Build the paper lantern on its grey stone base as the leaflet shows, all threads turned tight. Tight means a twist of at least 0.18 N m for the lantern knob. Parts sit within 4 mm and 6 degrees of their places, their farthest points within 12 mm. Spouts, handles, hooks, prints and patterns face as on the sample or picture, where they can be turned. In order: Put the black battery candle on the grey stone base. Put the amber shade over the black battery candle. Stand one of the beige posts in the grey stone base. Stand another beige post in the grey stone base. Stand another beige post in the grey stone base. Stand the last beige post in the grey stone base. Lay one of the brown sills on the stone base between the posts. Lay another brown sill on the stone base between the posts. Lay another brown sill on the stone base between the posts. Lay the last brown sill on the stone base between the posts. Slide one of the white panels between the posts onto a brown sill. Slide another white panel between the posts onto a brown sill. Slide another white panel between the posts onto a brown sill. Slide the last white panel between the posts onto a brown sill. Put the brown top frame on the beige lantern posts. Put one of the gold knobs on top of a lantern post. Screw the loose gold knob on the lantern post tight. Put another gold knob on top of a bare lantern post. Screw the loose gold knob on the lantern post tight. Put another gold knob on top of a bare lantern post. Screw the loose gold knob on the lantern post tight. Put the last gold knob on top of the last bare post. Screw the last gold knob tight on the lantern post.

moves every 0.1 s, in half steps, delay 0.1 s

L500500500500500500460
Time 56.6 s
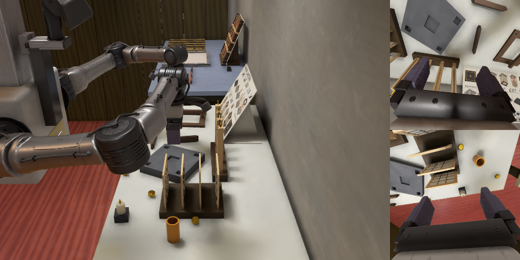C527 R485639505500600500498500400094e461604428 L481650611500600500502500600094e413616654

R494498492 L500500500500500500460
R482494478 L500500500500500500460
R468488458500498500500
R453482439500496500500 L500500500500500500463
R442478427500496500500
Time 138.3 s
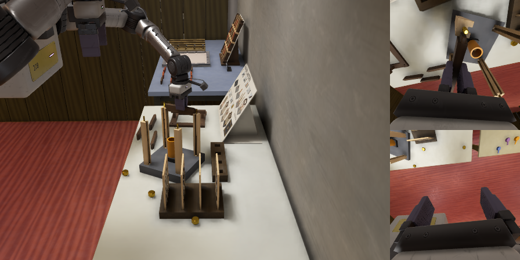C527 R442561467500600500508500400094e425539391 L486658601502600499455500411013e434575654

L500514500499500501508
L500530500497500503500
L500550500495500503500
L500564500492500503500e506528487
L500578500492500503500e509534481
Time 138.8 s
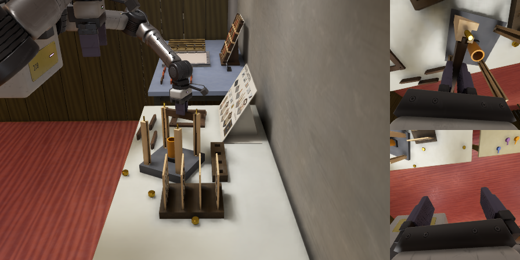C527 R442561467500600500508500400094e425539391 L486665601500600496455496411013e434578653

L500586500493500502500e510542477
L499590499e511548472
L497590500
L500584500
L500578500
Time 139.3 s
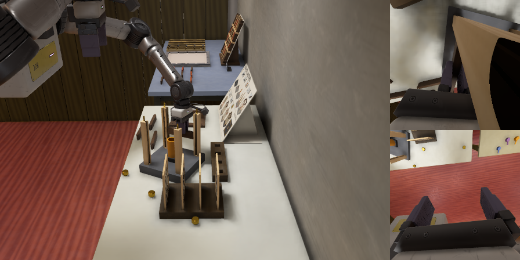C527 R442561467500600500508500400094e425539391 L485687601498600492455492411014e437589647

L500564500
L500550500
L500536500
L500528500
L500520500
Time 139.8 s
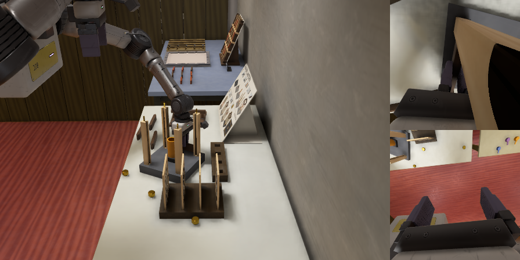C527 R442561466500600500508500400094e425539391 L486701601499600492455492411014e438599640

L500514500
L500508500
L500504500500500500500
hold
hold
L500500500500500500500
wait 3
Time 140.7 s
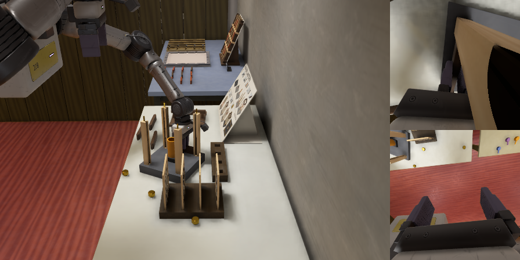C527 R442561466500600500508500400094e425539391 L486703601498600492455492411014e438601639

L500500500500500500516
hold
hold
hold
hold
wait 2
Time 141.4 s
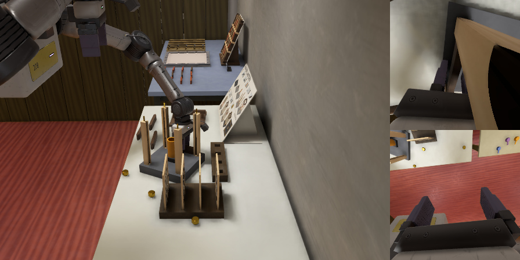C527 R442561467500600500508500400094e425539391 L486704601498600492455492411030e438601639

hold
L500494500
L500476500
L500450500
L501420501
L501394501
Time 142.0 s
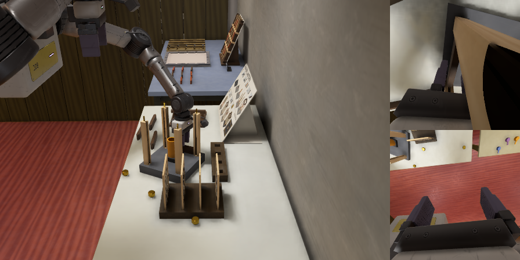C527 R442561466500600500508500400094e425539391 L485697601498600492455492411030e438598641

L501374501
L500366500e487422545
L500366500
L500372500
L499388501
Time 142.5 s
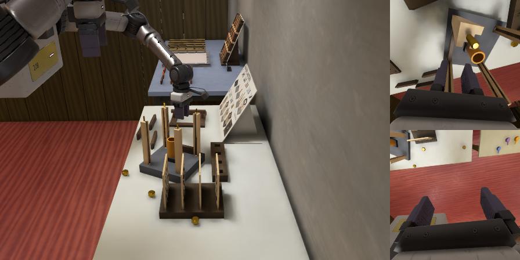C527 R442561467500600500508500400094e425539391 L486664601499600492455493411030e434580653

L497410506499494501500
L498440517500482500500
L495472536501468501500
L490508556501450501500
L484540575503434500500
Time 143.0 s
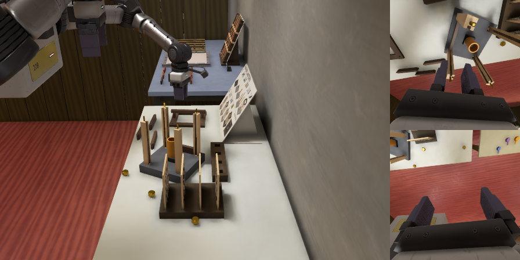C527 R442561466500600500508500400094e425539391 L485647606500600493469493405030e428572659

L477564586504418501500e456512525
L468574590503410503500e459512522
L461576586503408503500
L453578576504412501500
L450576560504420501500
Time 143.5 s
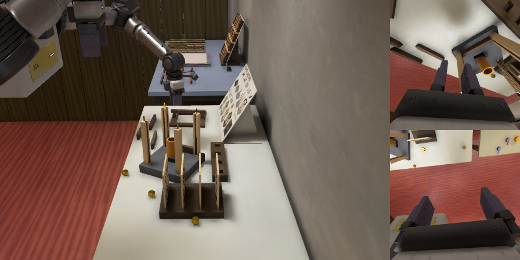C527 R442561467500600500508500400094e425539391 L477664628502600496543496410030e418575665

L447580547501428501500
L441594542501428501500
L431606538501426501500
L428604530500428503500
L432594525500434503500e494536492
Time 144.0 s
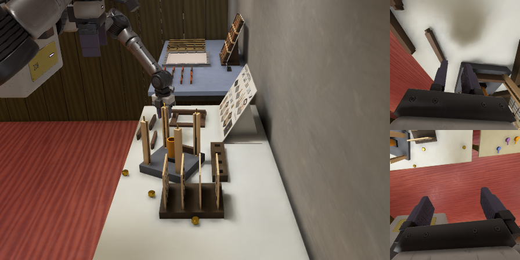C527 R442561467500600500508500400094e425539391 L462688640502600500590498456030e411583667

L443578522500444503500
L456558517501458501500
L469540510501472501500
L482524505500484500500
L493510502500492500500
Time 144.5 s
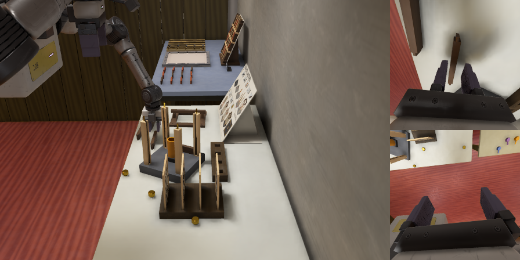C527 R442561467500600500508500400094e425539391 L450705644500600500600500494030e409590665

hold
hold
L501510496
L502522491
L501532487
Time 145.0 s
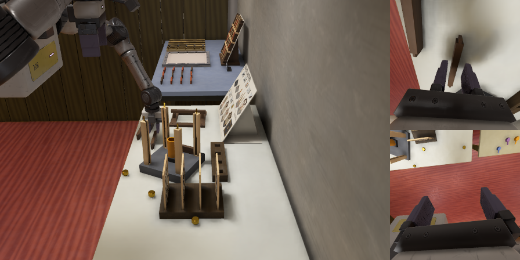C527 R442561467500600500508500400094e425539391 L449707644500600500600500496030e409592665

L501534487
L501526490
L501518493
L500508497
hold
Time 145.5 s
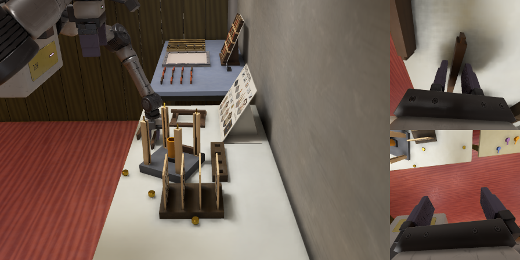C527 R442561466500600500508500400094e425539391 L449713641500600500600500496030e412597661

hold
hold
L500500500500500500470
hold
hold
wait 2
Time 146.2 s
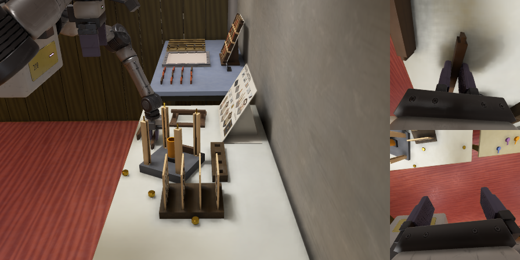C527 R442561467500600500508500400094e425539391 L449713641500600500600500496014e412597661

hold
L500488500
L500470497
L497444489500490500500
L490420475500478500500
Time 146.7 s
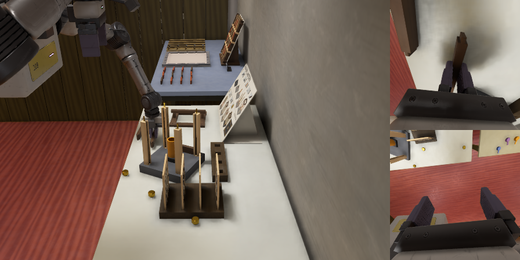C527 R442561466500600500508500400094e425539391 L449709640500600500600500496013e411596662

L480408450499460501500
L469408424499440501500
L465412404500422500500
L467414396500412500500
L476412395500408500500e504492501
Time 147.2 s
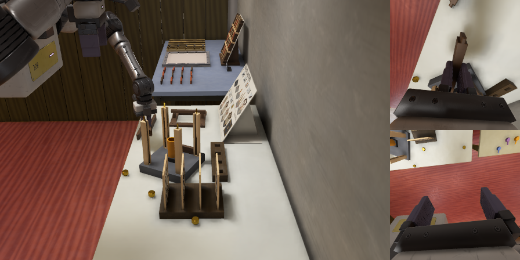C527 R442561467500600500508500400094e425539391 L443686623500600500590500544013e403586669

L490410397500406500500
L504408402500404500500
L515408406499402501500
L530408412497402500500
L545410420499402501500e562514467
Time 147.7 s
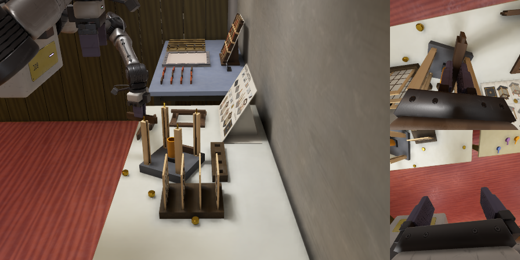C527 R442561467500600500508500400094e425539391 L442663599500600500526500597013e407586667

L561412426500402500500e573510460
L574416432500404500500e577508453
L587426441500406500500e575508449
L598438451500410500500e572506446
L595458459500420500500e562510448
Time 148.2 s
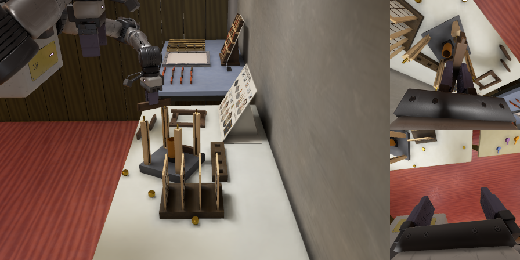C527 R442561467500600500508500400094e425539391 L461641581500600500444500583013e425589657

L582480468499434499500e548510455
L560510475499450499500e532514464
L540536485500466500500
L524548492500480500500
L510542495
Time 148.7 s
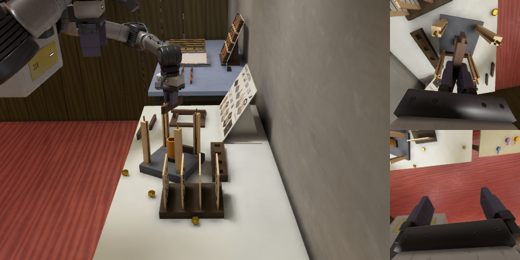C527 R442561467500600500508500400094e425539391 L478642575499600500412499548013e437592646

L501526499
L500510500501500499500
hold
L500500500
hold
L507500501
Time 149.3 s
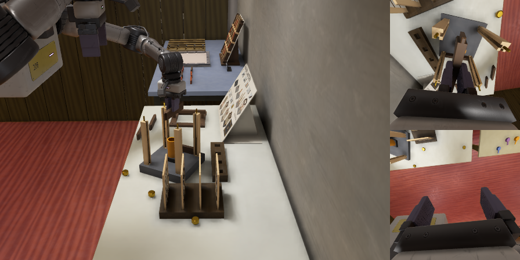C527 R442561467500600500508500400094e425539391 L478647574500600500411500546013e437595644

L521500503
L538502502
L550502501
L550504501500500497500
L541508502
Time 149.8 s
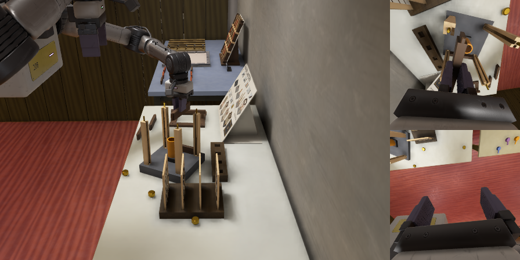C527 R442561466500600500508500400094e425539391 L486647575500600500411500546013e439595642

L527516503
L513524501
L503526500
L500524500
L500514500
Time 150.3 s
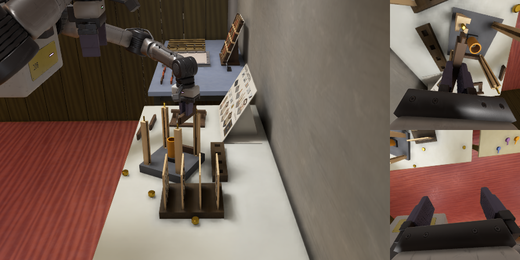C527 R442561467500600500508500400094e425539391 L491652575501600500411501546013e440597639

L500506500
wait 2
L500502500
L499504499499498501500
L499506499
L500508500
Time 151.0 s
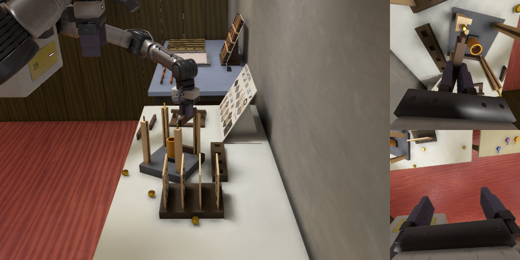C527 R442561467500600500508500400094e425539391 L491654575501600500411501546013e440598638

L500510500
L500512500
L500510500
L500510500
L500508500
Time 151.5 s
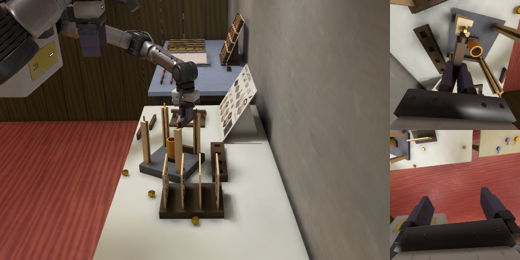C527 R442561466500600500508500400094e425539391 L491656575500600499411501545013e440599638

hold
hold
hold
L500514500501500501508
L500530500502500504500e505506491
L499550499503500505500e506514484
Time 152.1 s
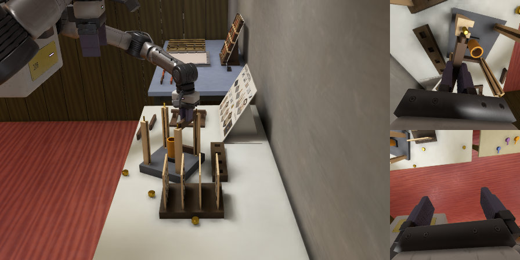C527 R442561467500600500508500400094e425539391 L491658575500600500411500545013e440600637

L500562500505500507500e504522477
L499578499503500508500e503532470
L499588499502500507500e500534467
L499592499502500504500
L499590501
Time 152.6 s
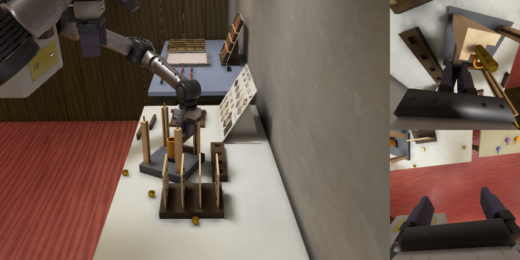C527 R442561467500600500508500400094e425539391 L491675575494600503411494545014e441606631

L499586501
L500578500
L499564499
L500550500
L500536500
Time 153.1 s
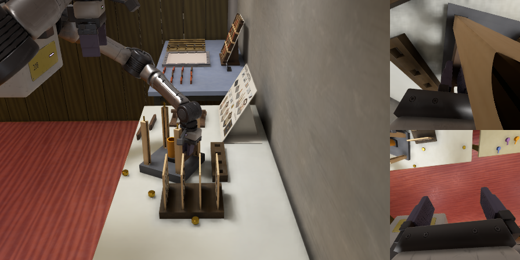C527 R442561466500600500508500400094e425539391 L491696574494600503411493546014e439615622

L499528501500500500500
L500520500
L500516500
hold
hold
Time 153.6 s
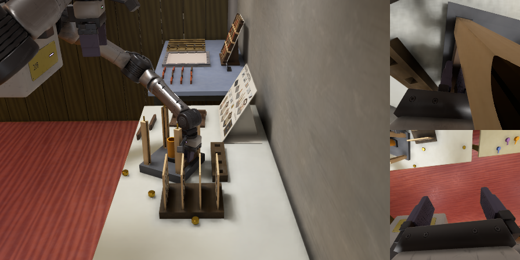C527 R442561467500600500508500400094e425539391 L491703574494600503411493546014e439618619

L499504501500500500516
L499500501
hold
hold
hold
L500496500
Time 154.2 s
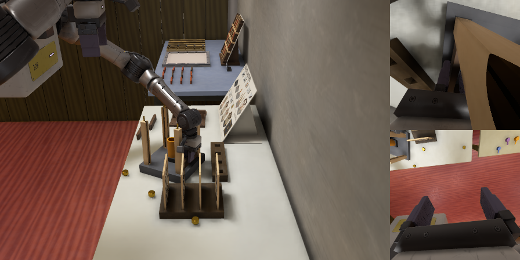C527 R442561467500600500508500400094e425539391 L491703575494600503411493546026e439618619

L501478501e506486514
L501456501e507476525
L501428501e506466535
L501404499e507460541
L501384499e508452545
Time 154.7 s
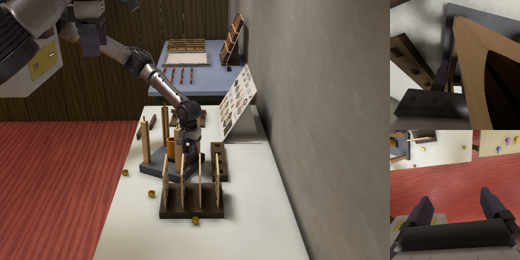C527 R442561467500600500508500400094e425539391 L491692575494600503411493546030e440614624

L500370500e508446545
L500364500e509442541
L500366500e510444533
L499376504e507448531
L492392512500498500500e502454531
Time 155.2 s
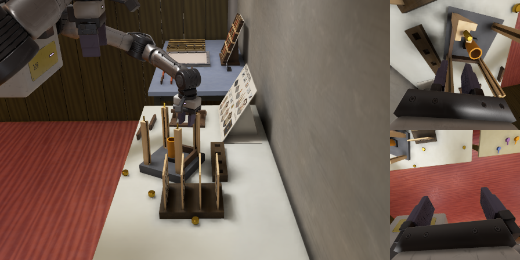C527 R442561467500600500508500400094e425539391 L491659575494600503411493546030e442601634

L480420528500496500500
L464448546499494501500
L449480569497490500500
L433504590499488499500
L422516602501486499500
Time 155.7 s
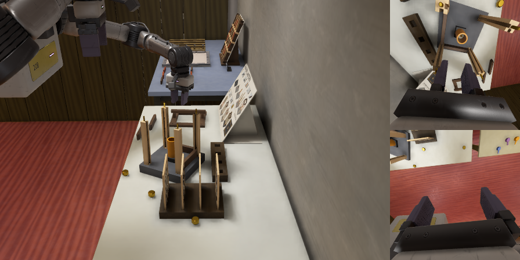C527 R442561466500600500508500400094e425539391 L483644586495600502409495541030e436592647

L421520606500486497500
L421522606499486499500
L421528606499486499500
L426544598499488499500
L433564590499488499500
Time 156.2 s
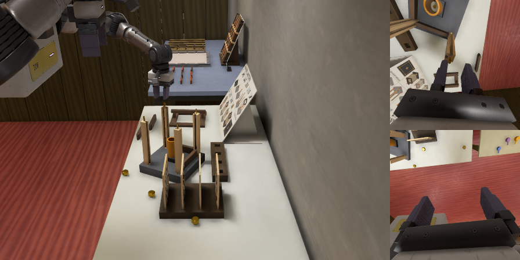C527 R442561467500600500508500400094e425539391 L462650613497600501404497529030e410584667

L440584583500488500500
L444596578501490499500
L446600572500490497500
L446600572500490497500
L446600572501490499500e485504502
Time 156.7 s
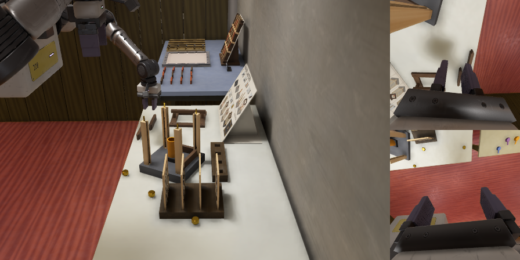C527 R442561466500600500508500400094e425539391 L447673634498600500402498520030e394580673

L446598572501490499500
L449594569500492497500
L450590565499492499500
L459576555500492500500
L470558543501494499500
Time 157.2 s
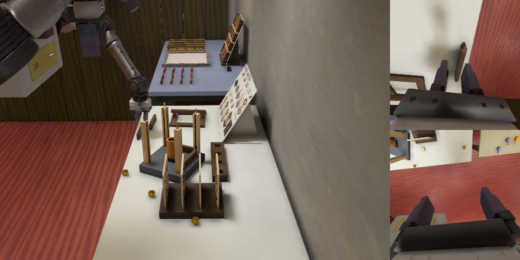C527 R442561467500600500508500400094e425539391 L434697652499600500401499512030e391584672

L479540530
L484526521500498500500
L492512509500498500500
hold
hold
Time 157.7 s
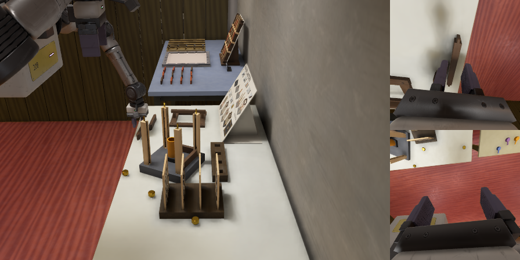C527 R442561467500600500508500400094e425539391 L429705658500600500400500509030e390588671

hold
L503512505
L505524510
L503532511
L503532511
L502526510
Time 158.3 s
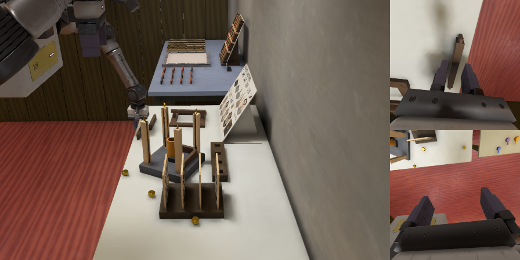C527 R442561466500600500508500400094e425539391 L430709659500600500400500509030e392592670

L502518507
hold
hold
L500500500
hold
L500500500500500500470
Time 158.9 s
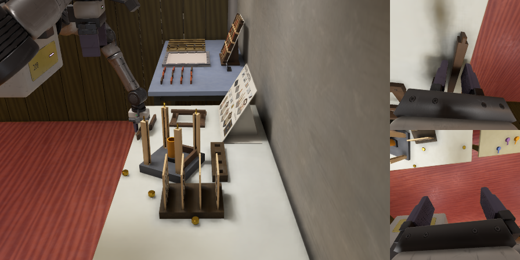C527 R442561467500600500508500400094e425539391 L430713661500600500400500509030e393595668

hold
hold
hold
hold
hold
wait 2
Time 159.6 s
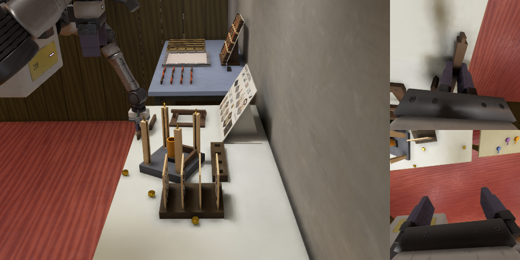C527 R442561467500600500508500400094e425539391 L430713661500600500400500509013e393595668

L500498500
L501482499500502500500
L501460496500504500500
L502434489500514500500
L503414479500530500500
L506406460500552500500
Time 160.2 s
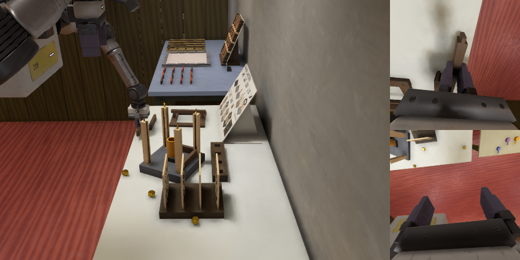C527 R442561467500600500508500400094e425539391 L431706660500600500401500513013e391589671

L509406441500570500500
L512410430499584501500
L514412427499590501500
L519412428499592501500
L520414429500592500500
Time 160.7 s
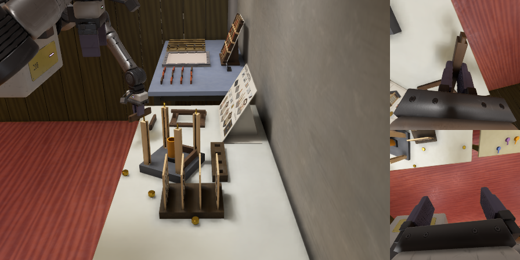C527 R442561466500600500508500400094e425539391 L433682645500600500427500569013e387575675

L524414431500592500500
L526414432499592501500
L529414435499592501500
L532416437500590500500
L533420439500590500500
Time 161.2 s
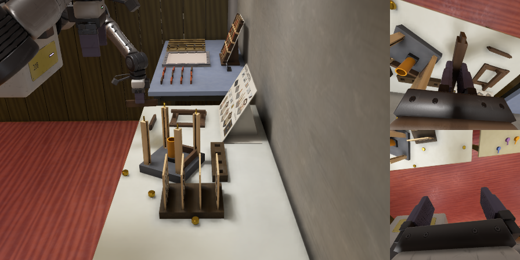C527 R442561467500600500508500400094e425539391 L439659628500600500501500600013e387571675

L538426443500590500500e539506492
L542444447499590501500
L547462448500590500500
L548474449500590500500
L552474450500590500500
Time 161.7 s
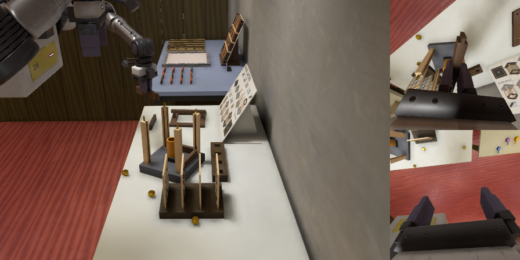C527 R442561467500600500508500400094e425539391 L449643613500600500573500568013e398574673

L557474454500590500500
L560476457500590500500
L557478460500586500500
L553482464499578499500
L544498472499564499500e544506475
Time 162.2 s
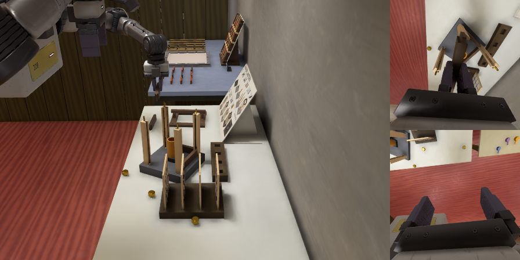C527 R442561467500600500508500400094e425539391 L463636601500600500600500495013e414580666

L534518477500550500500e536508478
L523540483500534500500
L515552489500522500500
L505548497500512500500
L501532499
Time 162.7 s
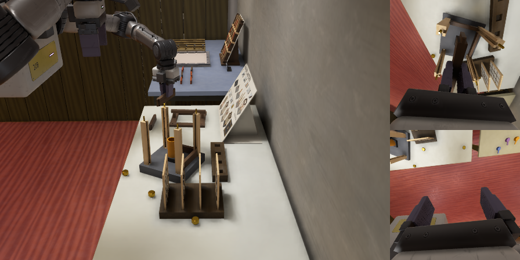C527 R442561466500600500508500400094e425539391 L472642596500600500590500456013e423584660

L500516500
hold
hold
hold
L486500501
